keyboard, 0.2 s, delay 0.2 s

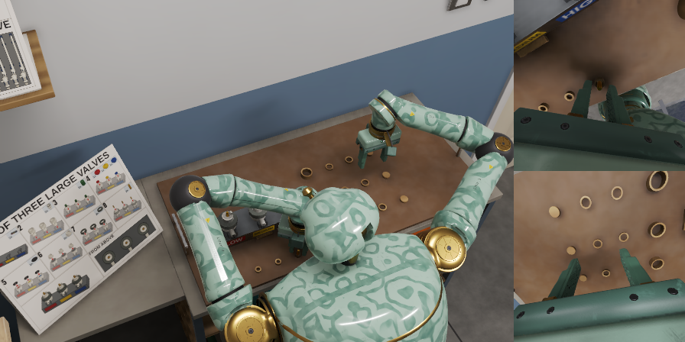R 337 1201 1019, 0 100 0, -93 0 -37, 62. L 121 1302 785, 0 100 0, 96 0 -28, 25. Base. Camera 1348, 0 78 63, 100 -1 0

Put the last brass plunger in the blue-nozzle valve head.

L> f1 x25
